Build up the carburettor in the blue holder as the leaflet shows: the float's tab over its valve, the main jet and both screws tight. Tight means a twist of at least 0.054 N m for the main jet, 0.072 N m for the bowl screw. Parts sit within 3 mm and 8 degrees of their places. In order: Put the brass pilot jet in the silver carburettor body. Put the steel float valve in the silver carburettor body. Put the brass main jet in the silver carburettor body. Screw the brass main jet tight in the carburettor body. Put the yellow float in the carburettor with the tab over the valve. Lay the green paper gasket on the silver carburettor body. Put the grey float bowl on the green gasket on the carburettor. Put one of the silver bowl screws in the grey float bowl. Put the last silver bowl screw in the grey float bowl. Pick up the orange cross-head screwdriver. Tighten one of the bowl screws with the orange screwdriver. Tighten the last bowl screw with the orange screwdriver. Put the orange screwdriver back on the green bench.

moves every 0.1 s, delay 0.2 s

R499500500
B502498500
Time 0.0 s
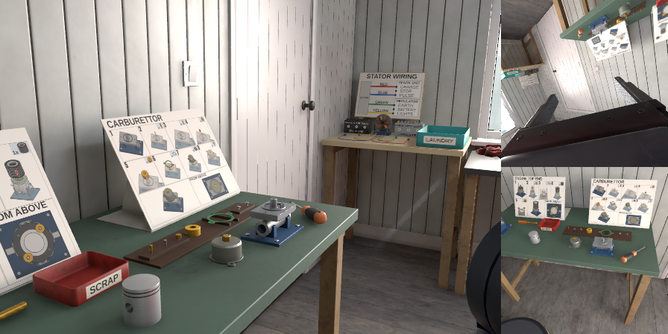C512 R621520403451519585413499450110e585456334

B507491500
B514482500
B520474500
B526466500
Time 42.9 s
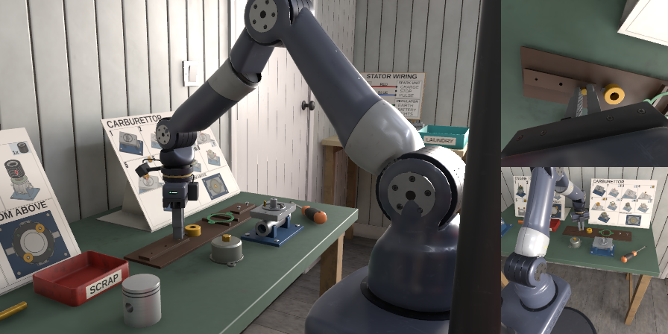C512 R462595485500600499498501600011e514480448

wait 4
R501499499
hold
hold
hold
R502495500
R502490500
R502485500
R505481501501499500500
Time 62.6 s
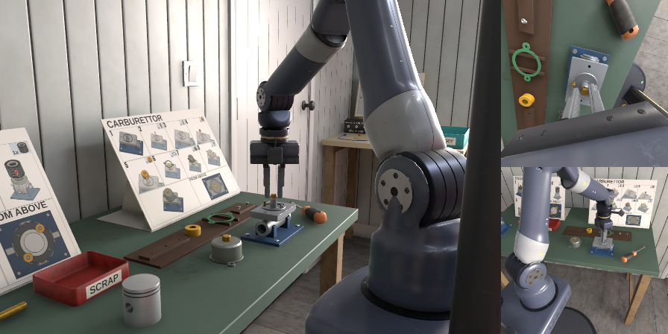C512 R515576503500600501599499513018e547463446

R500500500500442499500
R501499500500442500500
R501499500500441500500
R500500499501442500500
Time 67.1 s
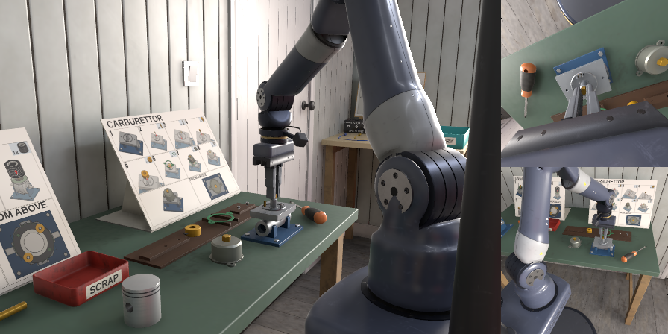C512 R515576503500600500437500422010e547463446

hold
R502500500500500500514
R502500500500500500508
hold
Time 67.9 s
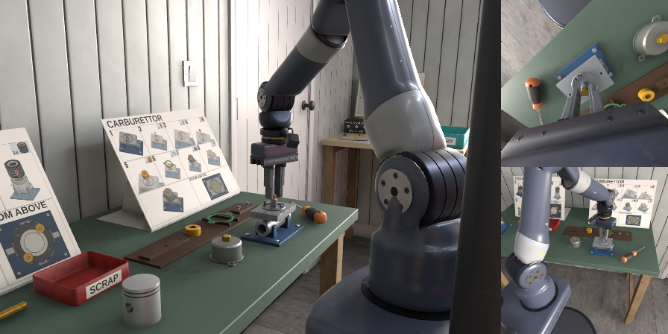C512 R515576503500600500425500434018e547463446

R501500500500447500500
R501500499501444500500
R500499499501442500500
R500499500500441499500
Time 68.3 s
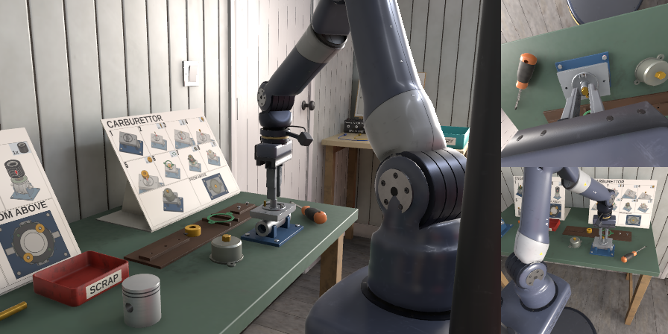C512 R515576503500600499470499404018e547463446

R500500500500442499500
R501500500500443500500
R501499500500442500500
R501499500500442500500
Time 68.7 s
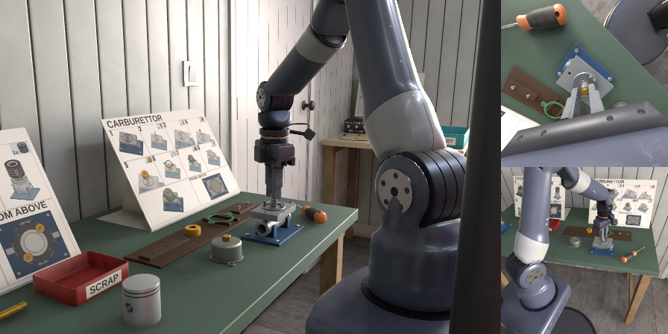C512 R515576503501600500555499417018e546463446

R500500499501441500500
R500500499501442500500
R500500500500442499500
R501499500500442499500
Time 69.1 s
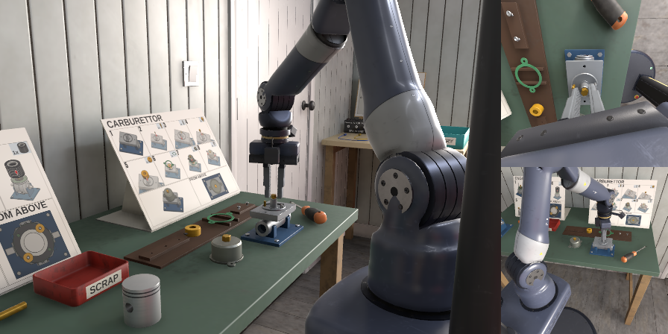C512 R515576503500600500600500490018e547463446

R501499500500441500500
R501500500500442500500
R500500500501442500500
R500500500501442500500
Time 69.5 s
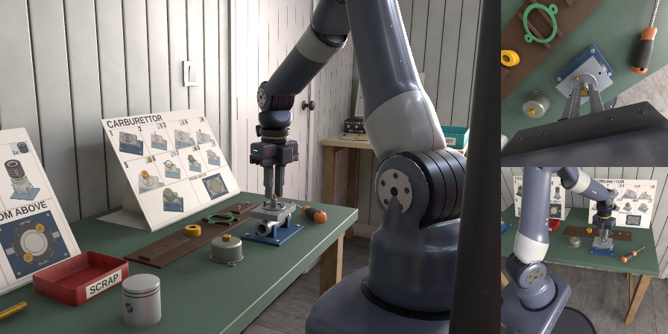C512 R515576503500600500578500563018e547463446

R500499499501442499500
R500499500500442499500
R500499500500441500500
R501500500500443500500
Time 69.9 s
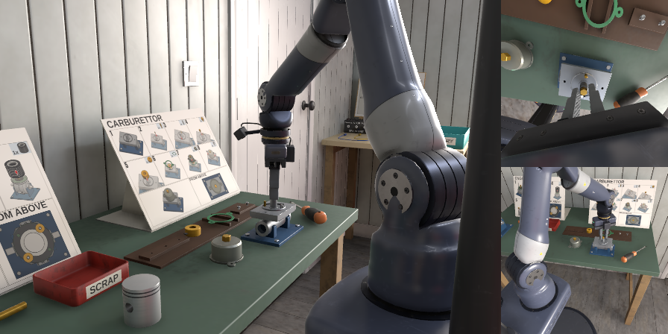C512 R515576503500600501490499599018e547463446

R501500499501445500500
R501500499501450500500
R501499499500470500500
R500499500500489500500
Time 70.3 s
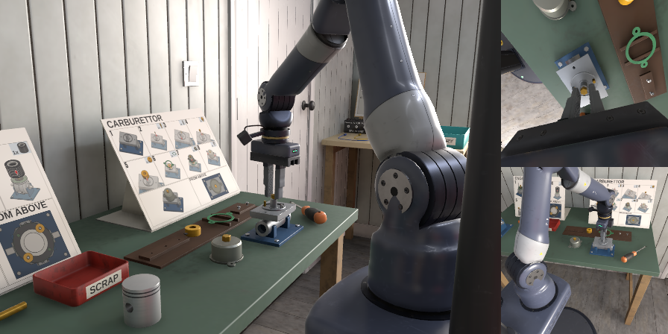C512 R515576503499600500417500556018e547463446

R500500500
hold
hold
hold
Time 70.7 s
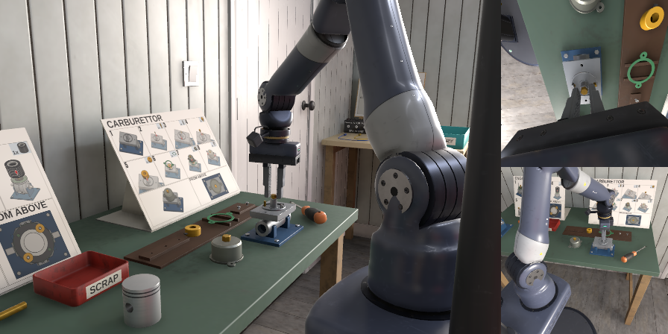C512 R515576503499600500405499531018e547463446

R501499500500500500481
hold
hold
hold
hold
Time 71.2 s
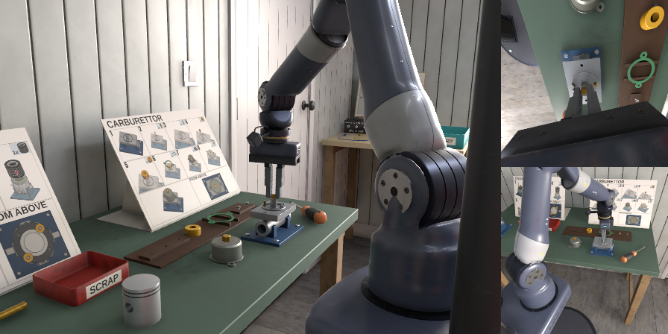C512 R515576503499600500405499531011e547463446

hold
R500500500500512500500
R500500500500534500500
R500500500500549500500
R500500500500555500500
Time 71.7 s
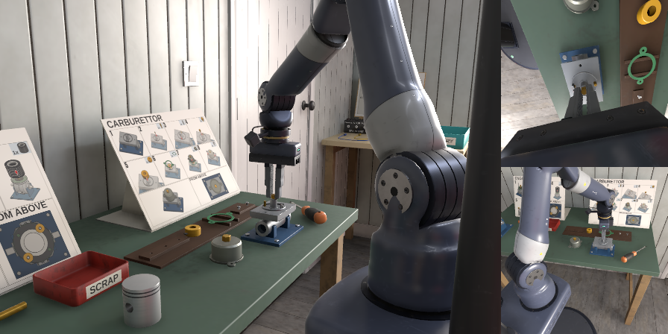C512 R515576503499600500411500545010e547463446

R500500500500557501500
R500500500500558501500
R500500500499558501500
R500500500499559501500
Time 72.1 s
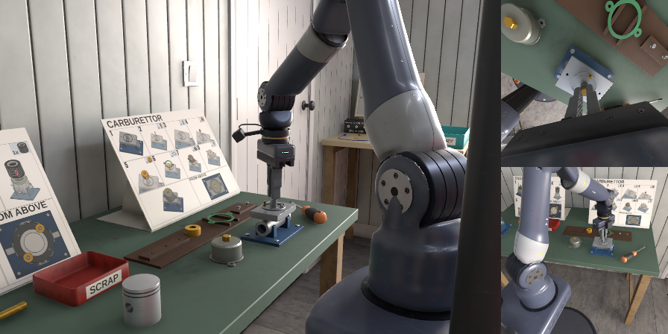C512 R515576503500600501474499596010e547463446

R500500501500558501500
R500500501500558500500
R500500501500559501500
R500500501500559501500
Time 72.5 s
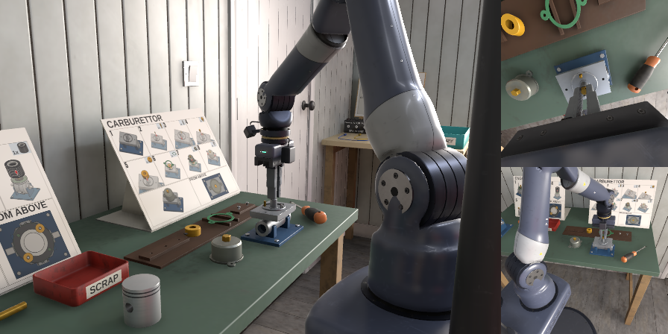C512 R515576503500600500558500582010e547463446

R500500501500559501500
R501500501500558500500
R501500501500558500500
R501500501500558501500
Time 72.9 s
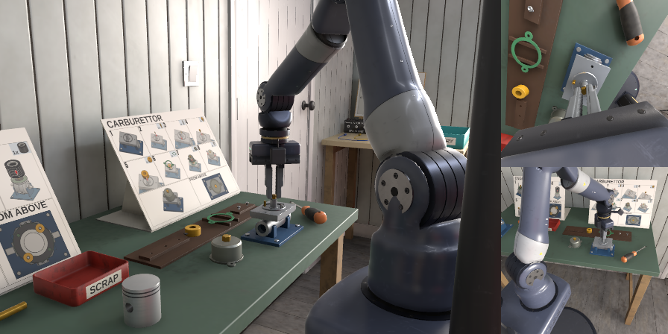C512 R515576503500600500600500506010e547463446

R501500501500559501500
R501500501500558500500
R501500501500558500500
R502500501500558500500
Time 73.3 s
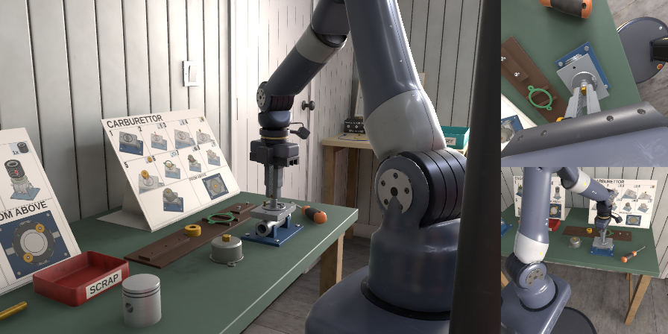C512 R515576503500600500567499426010e547463446

R502500501500558500500
R502500501500559500500
R502500500500558500500
R502500500500554500500
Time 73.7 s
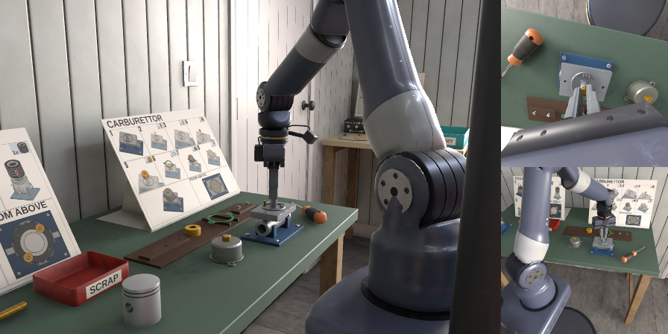C512 R515576503500600499486499401010e546463446

R502500500500541500500
R502500500500520500500
hold
hold
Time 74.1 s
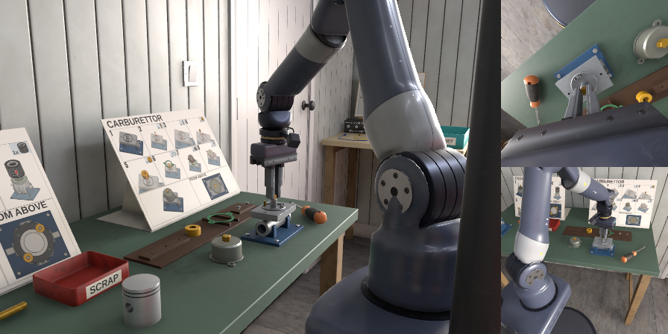C512 R515576503500600500426500433010e547463446

R501500500500500500514
R501500500500500500508
hold
hold
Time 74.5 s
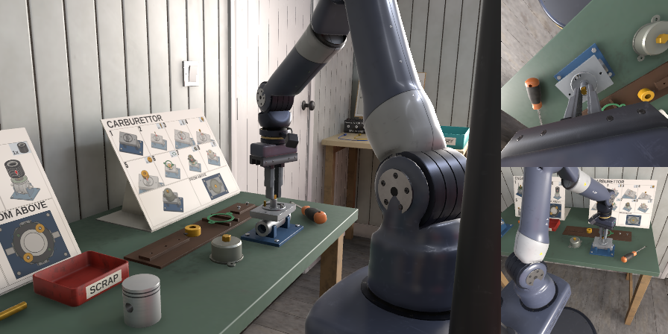C512 R515576503500600499425500434012e547463446

R501499499500496500500
R501499499500477500500
R501500500500457500500
R501500500500447500500
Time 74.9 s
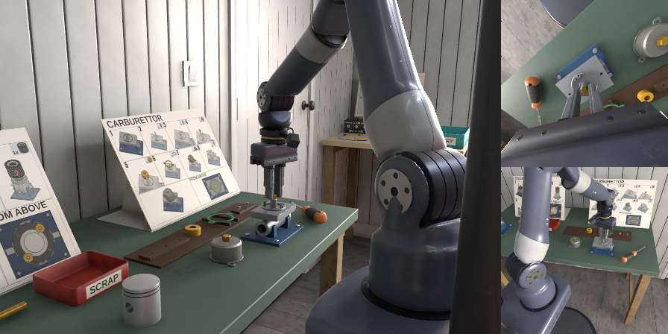C512 R515576503500600499430500429018e547463446

R500500500500444500500
R500499499501443500500
R500499499501442500500
R501499500500442500500
